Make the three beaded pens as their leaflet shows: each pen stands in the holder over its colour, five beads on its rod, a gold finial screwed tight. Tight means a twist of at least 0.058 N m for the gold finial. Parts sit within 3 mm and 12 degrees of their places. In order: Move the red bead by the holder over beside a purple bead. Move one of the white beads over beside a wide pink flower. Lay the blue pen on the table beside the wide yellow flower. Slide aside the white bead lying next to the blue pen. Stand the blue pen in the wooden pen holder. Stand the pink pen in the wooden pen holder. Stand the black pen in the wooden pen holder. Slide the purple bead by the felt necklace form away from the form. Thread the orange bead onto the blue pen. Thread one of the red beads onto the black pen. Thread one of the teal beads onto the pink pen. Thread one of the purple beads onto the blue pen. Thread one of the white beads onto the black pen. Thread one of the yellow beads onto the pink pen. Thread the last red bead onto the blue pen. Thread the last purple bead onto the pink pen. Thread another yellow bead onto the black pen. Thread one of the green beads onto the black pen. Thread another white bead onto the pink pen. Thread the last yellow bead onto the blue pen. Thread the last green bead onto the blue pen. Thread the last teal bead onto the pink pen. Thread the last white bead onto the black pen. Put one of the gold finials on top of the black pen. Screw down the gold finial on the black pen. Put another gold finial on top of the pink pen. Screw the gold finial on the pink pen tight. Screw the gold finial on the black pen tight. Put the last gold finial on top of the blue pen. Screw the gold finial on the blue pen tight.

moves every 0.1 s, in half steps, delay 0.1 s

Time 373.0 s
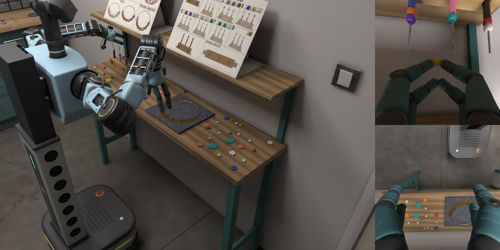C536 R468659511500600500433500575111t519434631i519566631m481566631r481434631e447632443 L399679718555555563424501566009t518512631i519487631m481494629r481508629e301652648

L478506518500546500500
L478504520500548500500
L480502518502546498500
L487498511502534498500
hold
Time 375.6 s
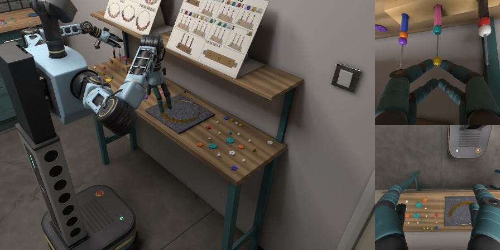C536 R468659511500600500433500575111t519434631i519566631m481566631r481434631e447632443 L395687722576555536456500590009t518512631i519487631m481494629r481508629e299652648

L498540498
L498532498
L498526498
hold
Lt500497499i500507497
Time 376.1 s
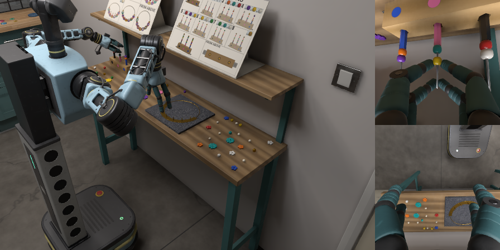C536 R468659511500600500433500575111t519434631i519566631m481566631r481434631e447632443 L395694722576555536456500590009t518512631i519487631m481494629r481508629e300653648

Lt500499500i500502499m500501500r500499500
Lt500501500i500499500m500499500r500501500
Lt500503500i500497500m500497500r500503500
Lt500505500i500495500m500495500r500505500
Lt500507500i500493500m500489501r500508501
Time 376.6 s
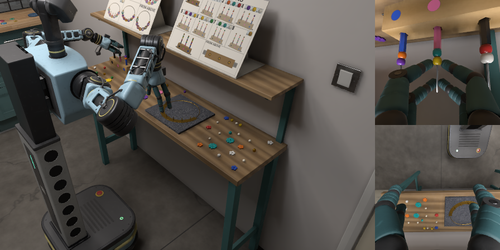C536 R468659511500600500433500575111t519434631i519566631m481566631r481434631e447632443 L395695722575555536456500590013t518514631i519485631m481493630r481510630e300653648

Lt500505500i500496500m500490501r500508501
Lt500502500m500492501r500506501
L496498498r500504501
L477496488
L454496477t500502500i500498500m500496500r500504500
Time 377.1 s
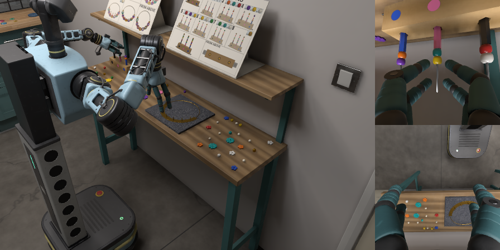C536 R468659511500600500433500575111t519434631i519566631m481566631r481434631e447632443 L394695722575555536456500590023t518520631i519480631m481482631r481518631e299652648

L436500473500506502500
L430506477497512506500t500502500r500503500
L431520489497522510500
L432532499495530512500
L433542507495538514500
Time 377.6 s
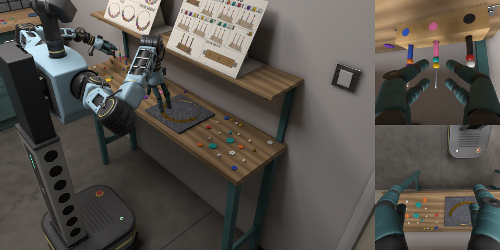C536 R468659511500600500433500575111t519434631i519566631m481566631r481434631e447632443 L383696718576557532461500592027t518522631i519478631m481478631r481522631e294644644

L433546509494542516500
L433548509496544518500
L435548507498544518500
L453534505499532514500
L474520501
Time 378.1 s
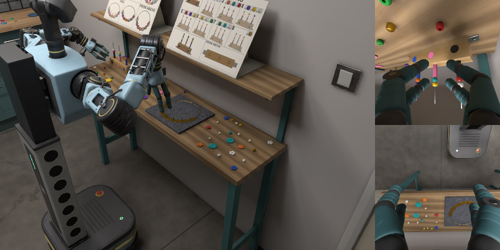C536 R468659511500600500433500575111t519434631i519566631m481566631r481434631e447632443 L369706720575566508489500599028t518522631i519478631m481478631r481522631e298651647

hold
hold
hold
hold
L502518498499500490500
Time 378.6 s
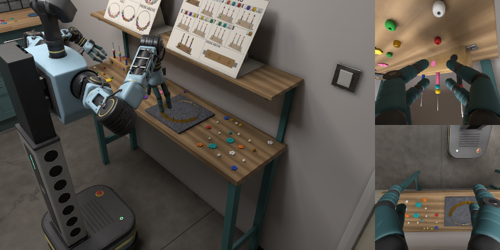C536 R468659511500600500433500575111t519434631i519566631m481566631r481434631e447632443 L366708720573568502497500600028t518522631i519478631m481478631r481522631e301655648

L502536498500500480500
L502548498501498474500
L502546498502498476500
L502540498502498482500
L504532498501500488500
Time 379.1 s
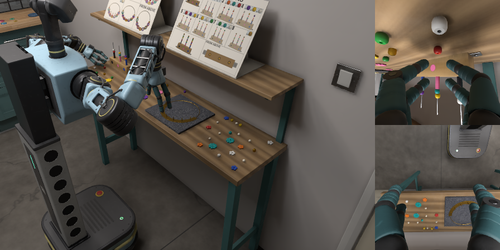C536 R468659511500600500433500575111t519434631i519566631m481566631r481434631e447632443 L367716720581558503496501600028t518522631i519478631m481478631r481522631e302659648

L504526498
L504520498
L504512498
hold
L500500498
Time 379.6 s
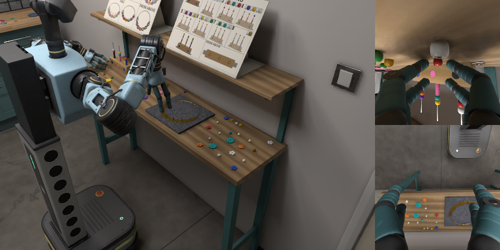C536 R468659511500600500433500575111t519434631i519566631m481566631r481434631e447632443 L368720720584555503497500600028t518522631i519478631m481478631r481522631e305664649

hold
Lt500495500i500505500m500505500r500494500
Lm500510500r500490500
Lt500495500i500505500r500495500
Lt500495500i500506500m500504500r500495500
Lt500495500i500506500m500503500r500497500
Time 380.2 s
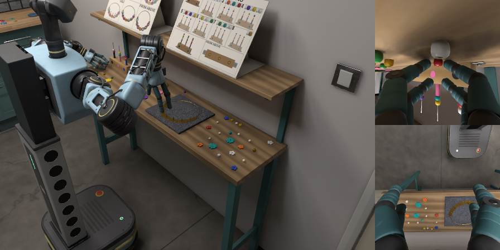C536 R468659511500600500433500575111t519434631i519566631m481566631r481434631e447632443 L368720720584555503496500600017t518516631i519483631m481487631r481515631e305664649

Lt500499500i500503499
Lt500495498i500509497m500509497r500492497
Lt500492497i500514495m500514495r500487495
Lt500494497i500510496m500509496r500491496
L498492498500500498500t500497499i500505498m500501500r500499500
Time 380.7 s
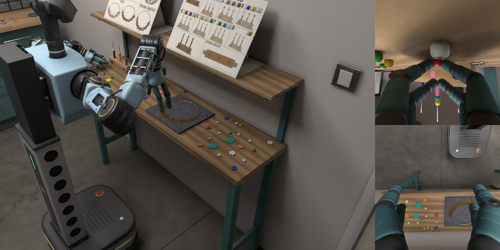C536 R468659511500600500433500575111t519434631i519566631m481566631r481434631e447632443 L368721720584555503496500600010t518512630i519487631m481494629r481507629e305664649

L496480500t500498500i500504499m500499501r500501501
L500462496
L509442491500498498500
L522424484500496496500t500497499
L537408476500494496500
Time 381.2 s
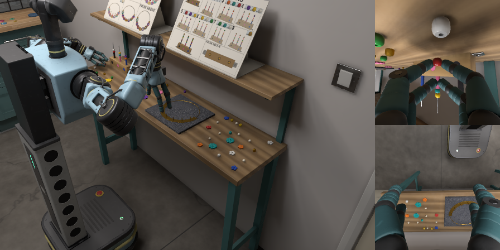C536 R468659511500600500433500575111t519434631i519566631m481566631r481434631e447632443 L369713719584554504495500600011t518513631i519486631m481493630r481508630e301659648

L551396471501494494500
L560390466501492494500t500496499i500506498m500502499r500497499
L566388465501492492500i500507498m500503499
L568388465501492494500t500495498i500508497m500504498r500496498
L573400471501492494500t500494498i500509497m500505498r500495498
